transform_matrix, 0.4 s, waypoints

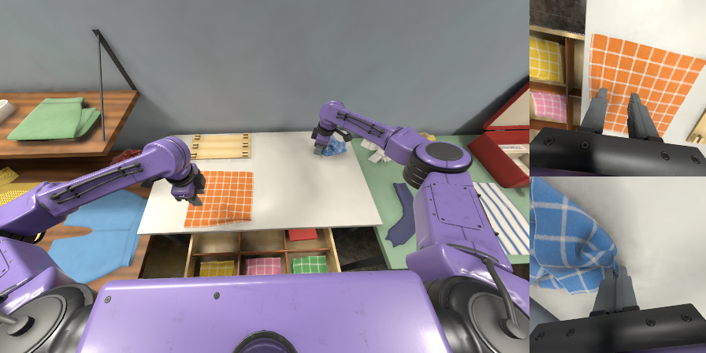R 629 -256 134, 1 0 -100, -92 38 -1, 5. L 368 205 232, 0 0 -100, 100 1 0, 32. Base. Camera 118 -2 750, 53 -2 -85, -3 -100 0
right matrix: -0.383 -0.924 0.006 0.629 -0.924 0.383 -0.001 -0.256 -0.001 -0.006 -1.000 0.134; gripper: 0.005
left matrix: -0.006 1.000 -0.002 0.368 1.000 0.006 -0.002 0.205 -0.002 -0.002 -1.000 0.232; gripper: 0.032
base: 0.000 0.000 0.000

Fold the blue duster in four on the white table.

right matrix: -0.382 -0.924 0.004 0.624 -0.924 0.382 -0.001 -0.253 -0.001 -0.004 -1.000 0.144; gripper: 0.000
left matrix: -0.006 1.000 -0.002 0.369 1.000 0.006 -0.002 0.205 -0.002 -0.002 -1.000 0.232
